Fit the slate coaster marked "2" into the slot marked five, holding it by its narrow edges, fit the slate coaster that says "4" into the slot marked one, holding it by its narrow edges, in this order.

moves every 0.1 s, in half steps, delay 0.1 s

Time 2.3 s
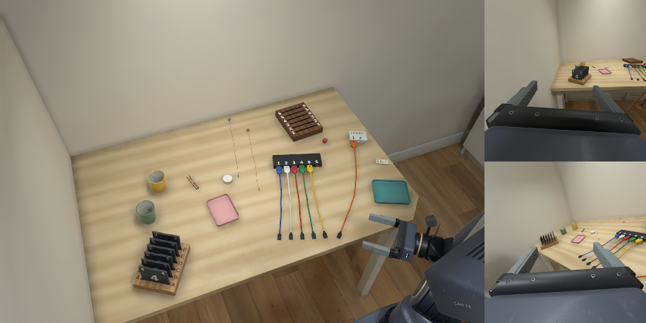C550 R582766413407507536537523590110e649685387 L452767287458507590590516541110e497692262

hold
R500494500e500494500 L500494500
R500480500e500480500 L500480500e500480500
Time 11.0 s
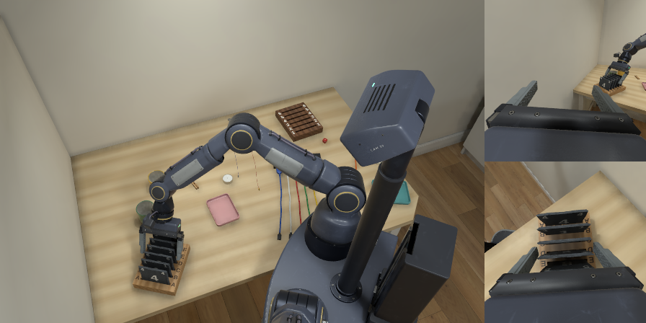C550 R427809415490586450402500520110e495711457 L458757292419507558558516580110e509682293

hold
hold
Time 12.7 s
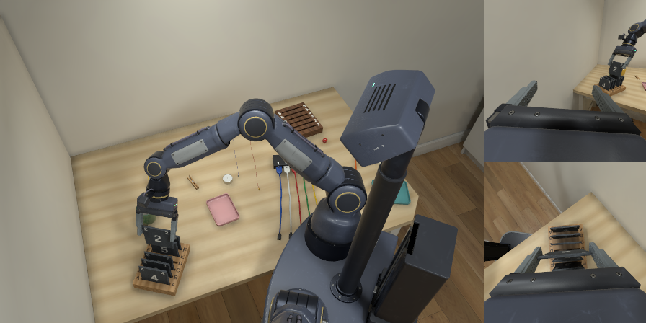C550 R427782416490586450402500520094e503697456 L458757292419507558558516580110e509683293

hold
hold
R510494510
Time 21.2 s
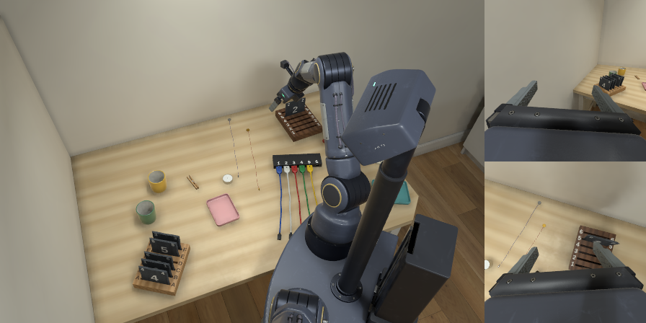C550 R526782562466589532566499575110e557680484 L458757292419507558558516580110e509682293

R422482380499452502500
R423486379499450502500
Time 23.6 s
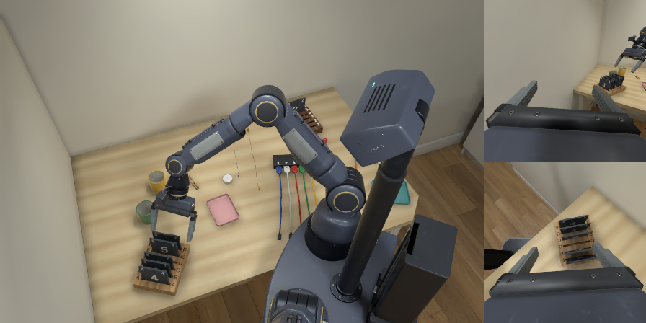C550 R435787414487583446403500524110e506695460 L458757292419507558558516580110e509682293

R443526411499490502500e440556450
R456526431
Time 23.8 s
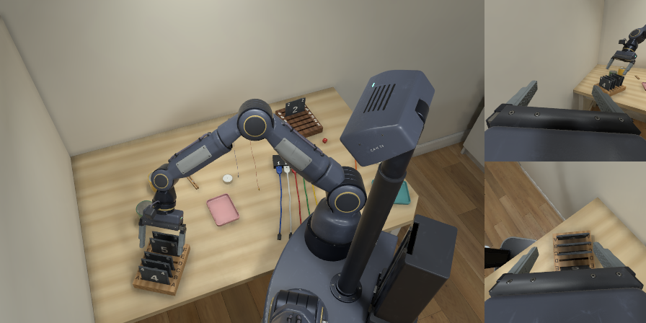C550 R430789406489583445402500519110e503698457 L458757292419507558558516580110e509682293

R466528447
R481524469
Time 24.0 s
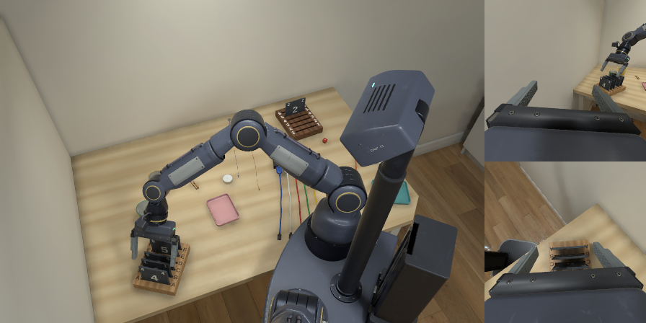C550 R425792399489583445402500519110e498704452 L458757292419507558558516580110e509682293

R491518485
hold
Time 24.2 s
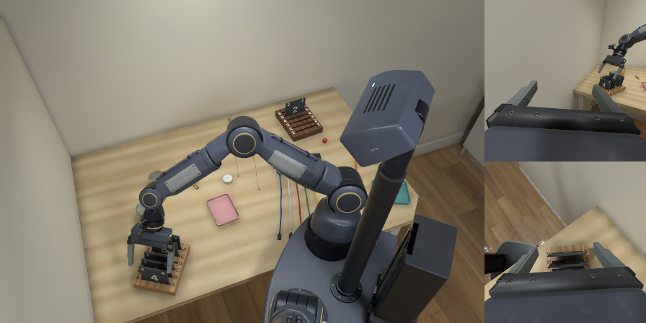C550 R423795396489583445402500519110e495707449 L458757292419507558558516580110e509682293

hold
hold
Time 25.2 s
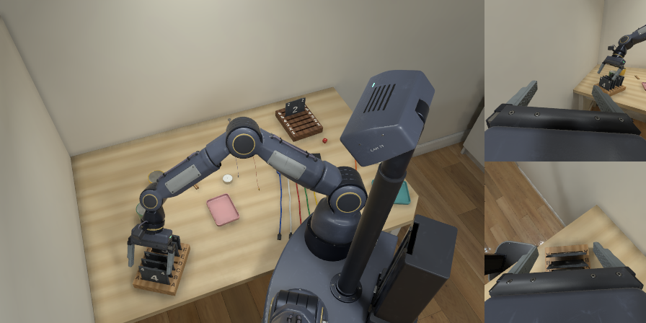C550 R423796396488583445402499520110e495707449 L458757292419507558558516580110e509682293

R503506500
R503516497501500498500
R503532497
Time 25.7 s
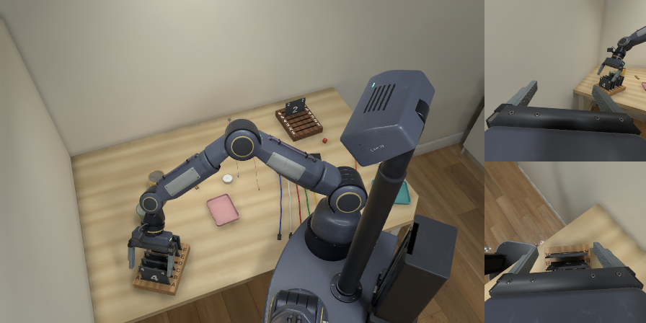C550 R423800396489583446402500520110e493710448 L458757292419507558558516580110e509682293

R501544498
R501532498
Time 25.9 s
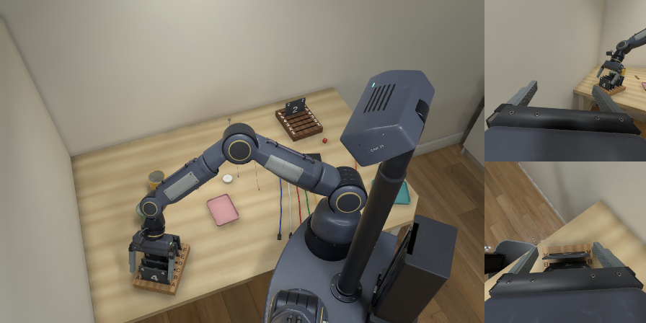C550 R423806395490583446402501519110e491714448 L458757292419507558558516580110e509682293

R501516498
R503508500
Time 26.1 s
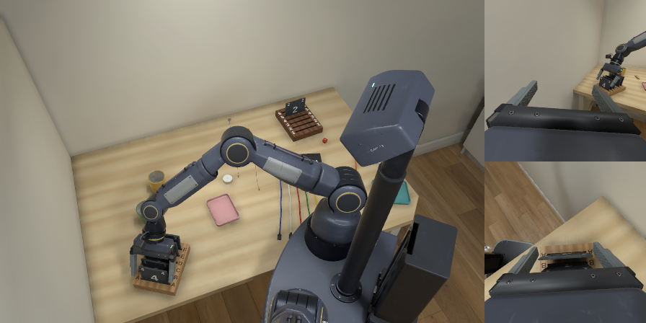C550 R423809395490583446402501519110e491715448 L458757292419507558558516580110e509682293

hold
hold
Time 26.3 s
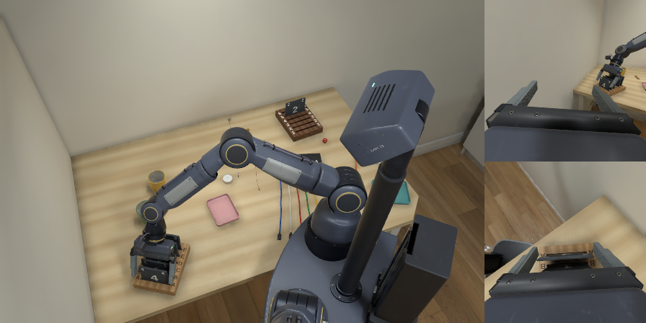C550 R423810395490583446402501519110e490716448 L458757292419507558558516580110e509682293

R503496500502500501469
hold
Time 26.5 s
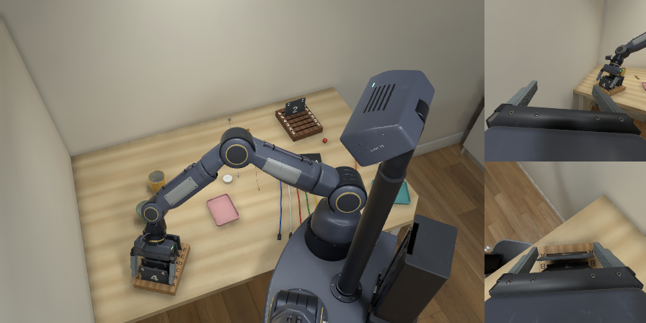C550 R423810395490583446402501519110e490716448 L458757292419507558558516580110e509682293

hold
hold
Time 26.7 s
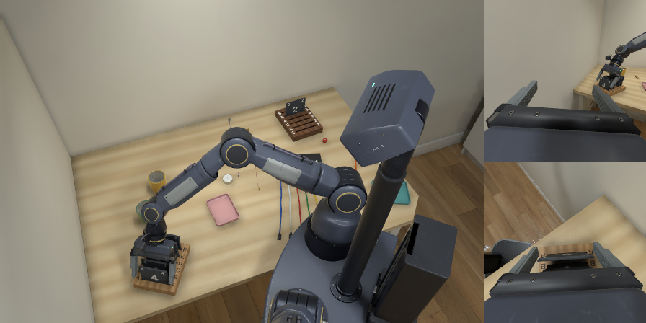C550 R423810395490584446402500519102e490716447 L458757292419507558558516580110e509682293

R502500501
hold
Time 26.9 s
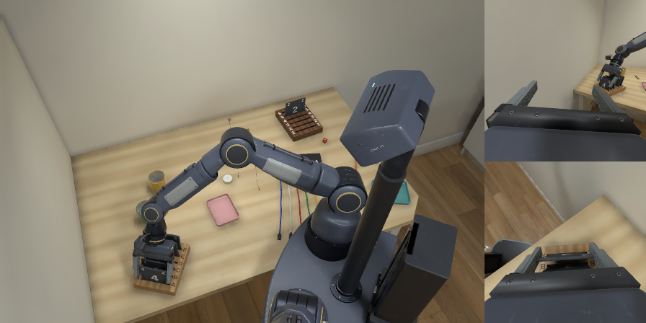C550 R423810395490584446402500519094e490716447 L458757292419507558558516580110e509682293

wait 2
R503488503
R503476503
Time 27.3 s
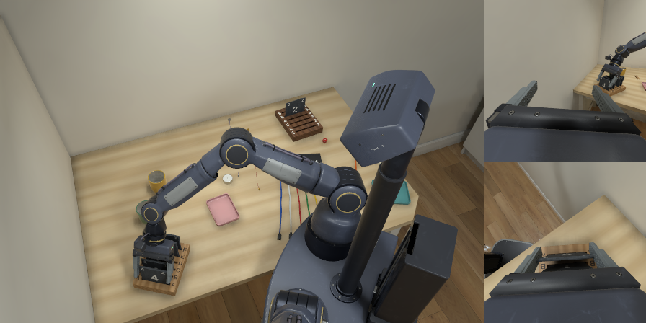C550 R423810395490584446402500519094e490716447 L458757292419507558558516580110e509682293

R502454504
R503440505
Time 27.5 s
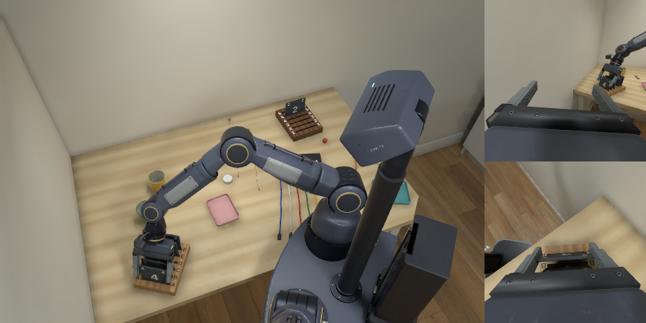C550 R423807395490584446402500519094e492713448 L458757292419507558558516580110e509682293

R503422505
R503414505
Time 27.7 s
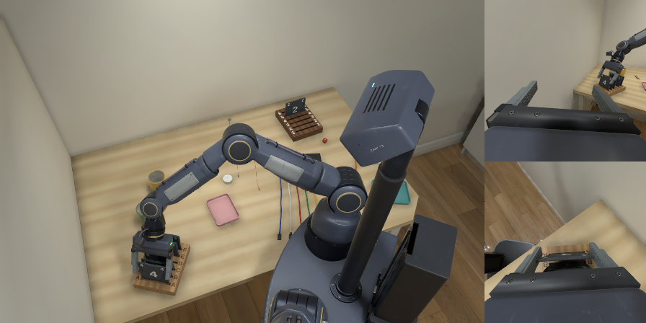C550 R423802396490584446402500519094e493711448 L458757292419507558558516580110e509682293

R503418505
R503434505
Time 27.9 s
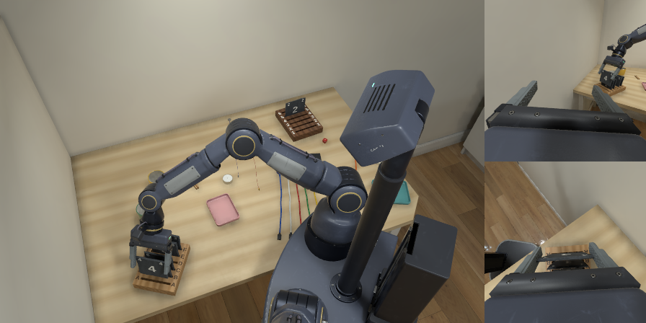C550 R423793396489584446402500519094e495706448 L458757292419507558558516580110e509682293

R503454503
R503470503
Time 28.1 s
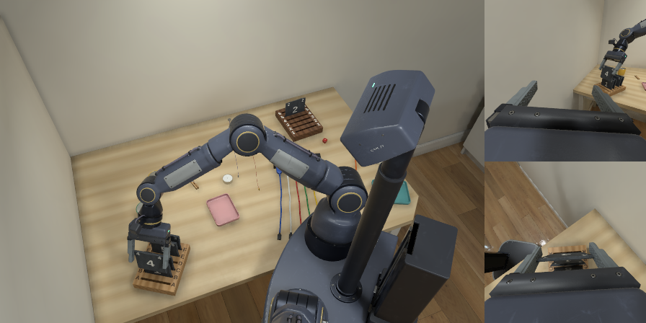C550 R424786397490584446402500519094e497702448 L458757292419507558558516580110e509682293

R503486503
hold
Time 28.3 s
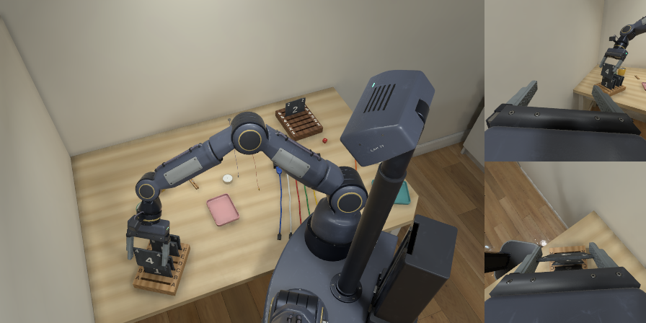C550 R424783397490584446402500519094e498701447 L458757292419507558558516580110e509682293

hold
R508492509
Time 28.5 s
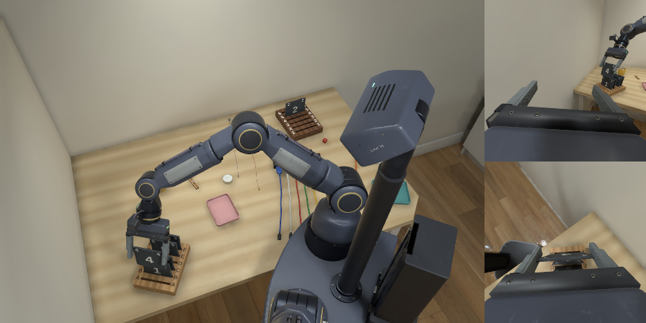C550 R424783397490584446402500519094e498701448 L458757292419507558558516580110e509682293

R517486524500502500500
R530476549500508500500
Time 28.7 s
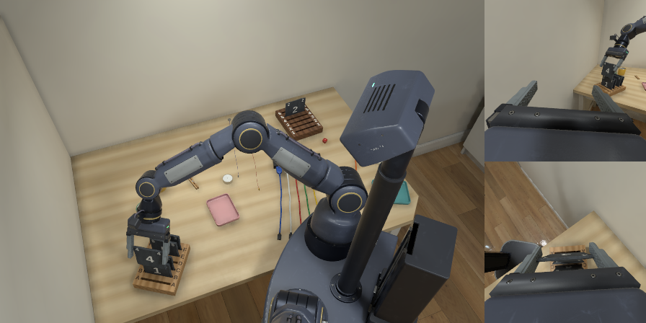C550 R425782399489584446402500520094e500699449 L458757292419507558558516580110e509682293

R542472569500514500500
R554466595500526500500
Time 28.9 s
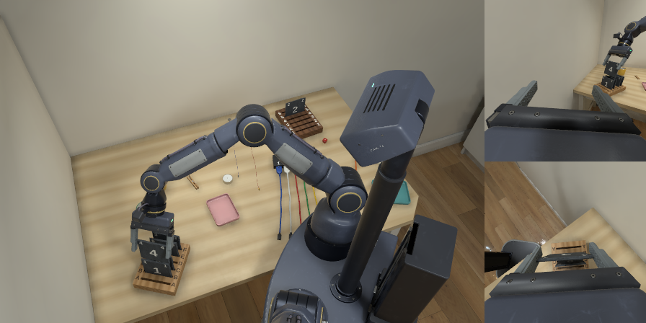C550 R428779405487584447403500524094e505695453 L458757292419507558558516580110e509682293

R566468610501536498500
R573472620501544498500
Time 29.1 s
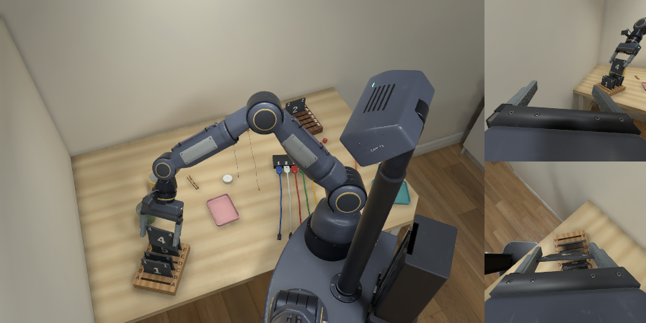C550 R435776417480584449407500536094e513688459 L458757292419507558558516580110e509682293

R574476621501546498500
R575482624501550498500
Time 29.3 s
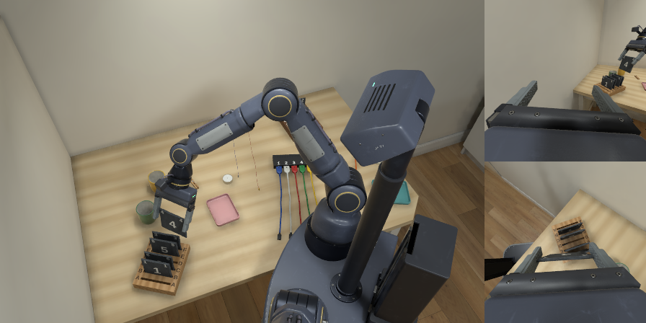C550 R440774426474584452412500547094e519684461 L458757292419507558558516580110e509683293

R577484624501552498500
R582488625501554498500
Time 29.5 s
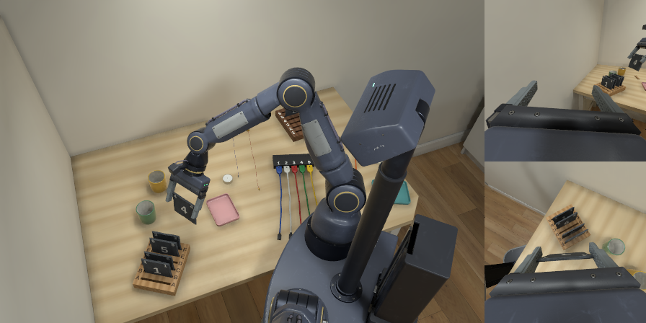C550 R448772438466584458422500563094e529679465 L458757292419507558558516580110e509683293

R580490624503554497500
R580494621503554497500
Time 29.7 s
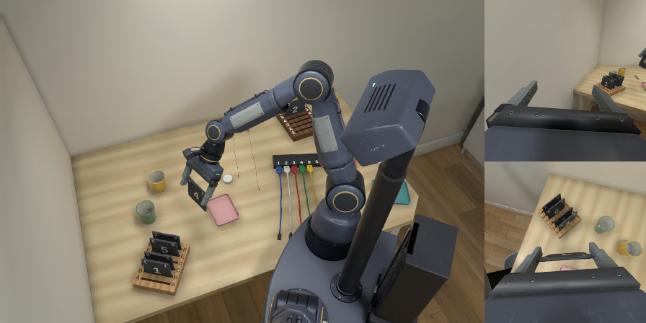C550 R456771451459585465436500577094e540675466 L458757292419507558558516580110e509683293

R581496619501554498500
R584498622501556498500
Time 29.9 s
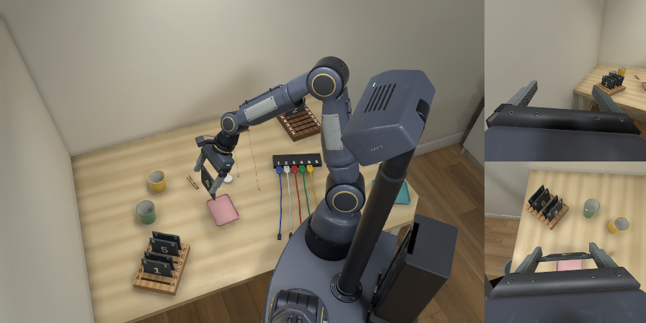C550 R466771467453585477456500590094e553671467 L458757292419507558558516580110e509683293

R584500619500556497500
R585502617501556496500
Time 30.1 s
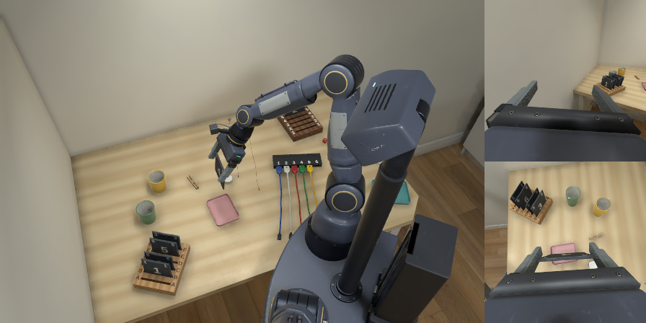C550 R472771476450585484470500595094e557670466 L458757292419507558558516580110e509683293

R587506619503556497500
R588508617503556497500
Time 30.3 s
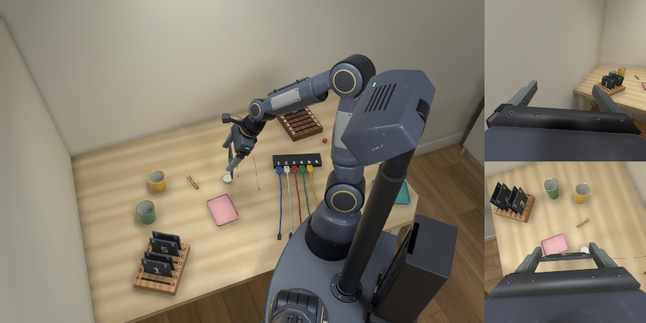C550 R483771491449586497494500600094e566669465 L458757292419507558558516580110e509683293

R591508617500558497500
R592510615500558497500
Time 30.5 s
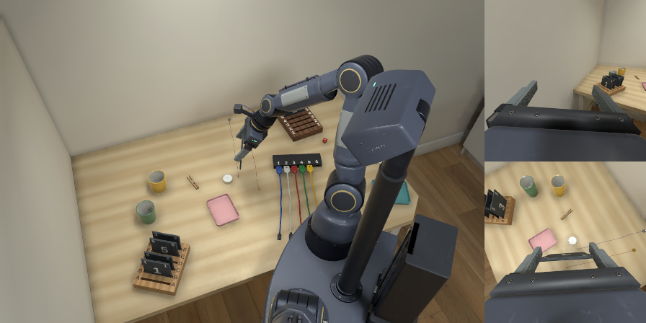C550 R490772500450586505510500600094e568669465 L458757292419507558558516580110e509683293

R595512615500556497500
R598516615500556497500
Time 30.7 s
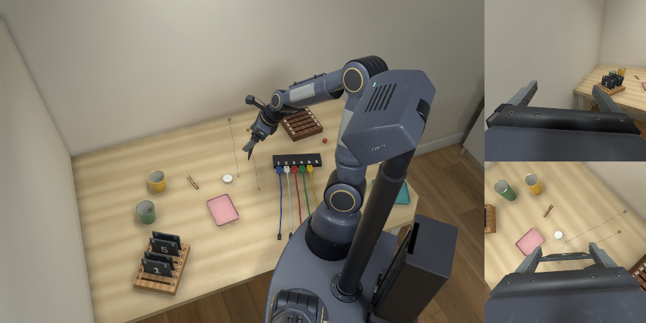C550 R500773511452587515530501595094e570669465 L458757292419507558558516580110e509683293

R597518612500554497500
R599520613501552498500
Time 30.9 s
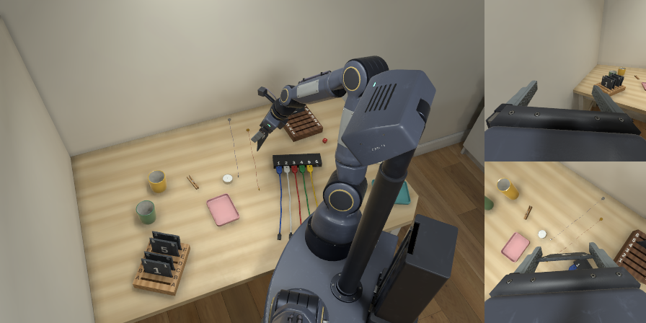C550 R510775523456587523548501588094e571669465 L458757292419507558558516580110e509683293

R600524611500552497500
R601528607500550497500
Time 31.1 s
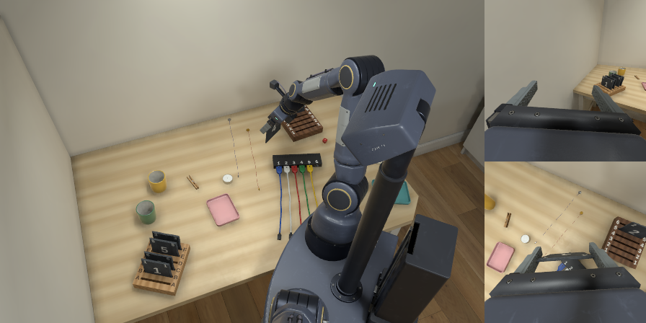C550 R520777534462587531564501577094e569670467 L458757292419507558558516580110e509683293

R601532604500548497500e474524548
R603538601501546498500
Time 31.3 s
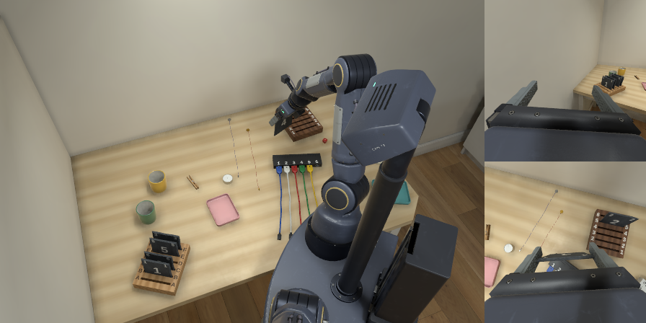C550 R533781548471588537579500561094e564673474 L458757292419507558558516580110e509683293

R598544595500542500500
R591552588500532500500
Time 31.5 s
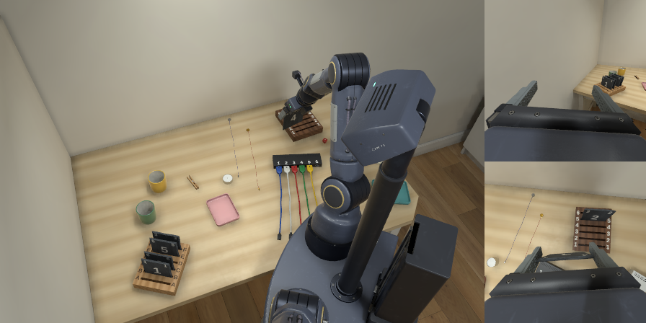C550 R543786558477588541588500548094e562677480 L458757292419507558558516580110e509683293

R575558573500518500500
R555560552501508498500
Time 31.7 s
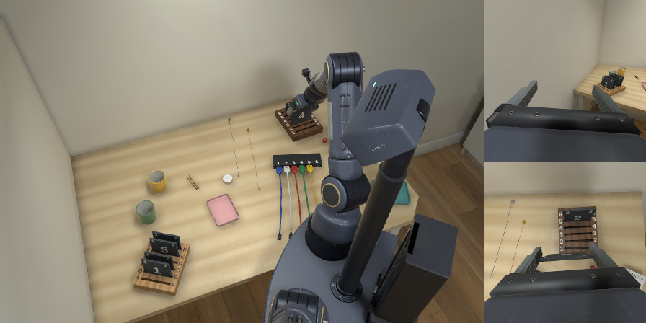C550 R550790564480588543591500542094e561680484 L458757292419507558558516580110e509683293

R535556530
R514544514
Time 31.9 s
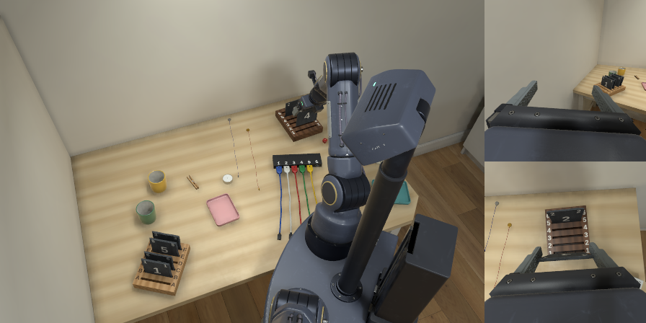C550 R555796569481588543592500540094e562685491 L458757292419507558558516580110e509683293

R505530504500500500500
R498512499
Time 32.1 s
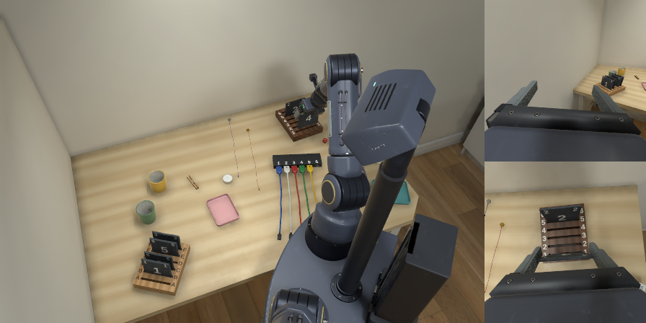C550 R556801570481588543592500540094e564689495 L458757292419507558558516580110e509683293

hold
hold
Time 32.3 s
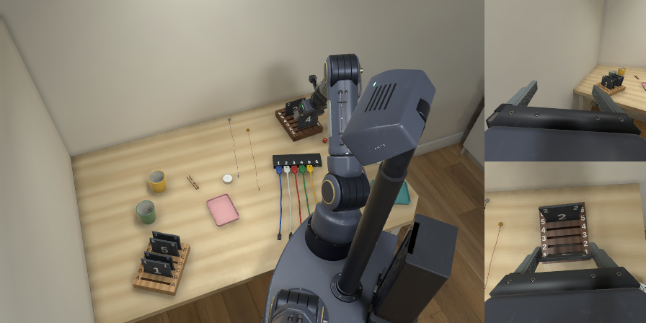C550 R556802570481588543592500540094e564689496 L458757292419507558558516580110e509683293

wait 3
R497498497
hold
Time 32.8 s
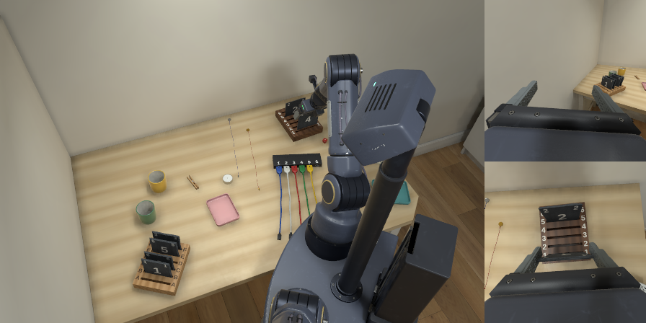C550 R556802570481588543592500540094e564689496 L458757292419507558558516580110e509683293

hold
hold
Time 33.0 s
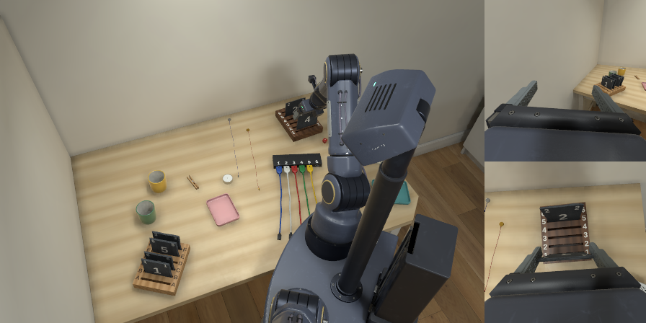C550 R556802570481588543592500540094e563689495 L458757292419507558558516580110e509683293

R501502498
R500506500499498502500
R498510499
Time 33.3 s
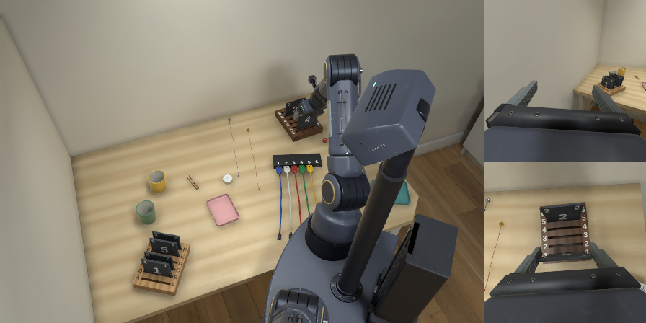C550 R556802570481588543592500540094e564689496 L458757292419507558558516580110e509683293

R498510499
R501510498
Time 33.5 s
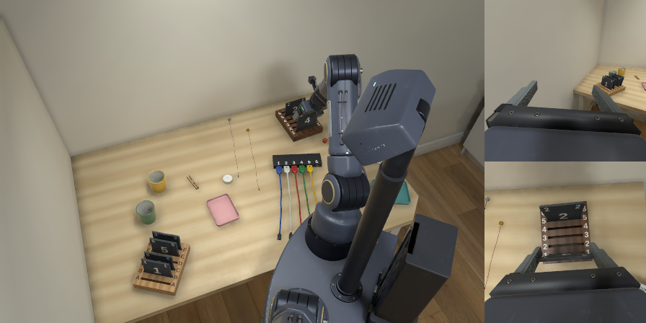C550 R555803570480588542591501541094e564690496 L458757292419507558558516580110e509683293

R503510500
R501510498
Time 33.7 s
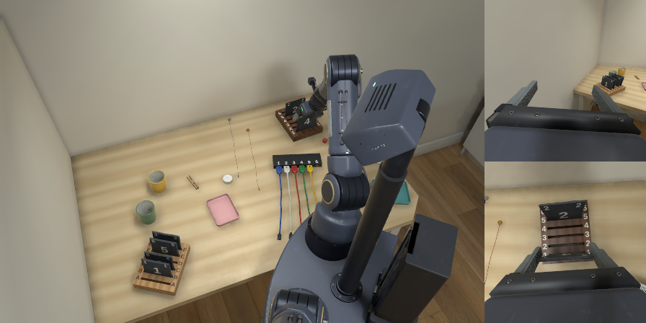C550 R556805570480588542591501541094e564691497 L458757292419507558558516580110e509683293

R498510499
R501510498
